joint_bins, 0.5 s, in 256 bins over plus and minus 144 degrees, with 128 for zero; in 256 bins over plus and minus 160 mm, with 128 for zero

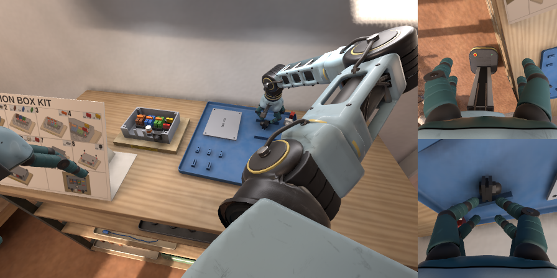R joints 44 119 -83 88 -87 48 158, 196 -747 48, -1 -34 -94, 100 -3 0, 26, tips 18 -21 131, 19 21 131, -19 21 131, -19 -21 131. L joints 114 7 -89 83 -66 96 -12, 409 -53 266, 0 0 -100, 0 -100 0, 112, tips 19 66 131, 19 -66 131, -19 -66 131, -19 66 131. Torso joints 691. Base. Head -59 45. Camera 94 -73 543, 36 -60 -71, -86 -51 0

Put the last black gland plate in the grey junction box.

128 128 128 128 128 128 128 39 128 132 128 128 124 128 128 124 128 128 132 128 128 128 128 128 128 128 128 255 128 128 128 128 128 128 128 128 128 128 128 128 128 128 128 128 128 128
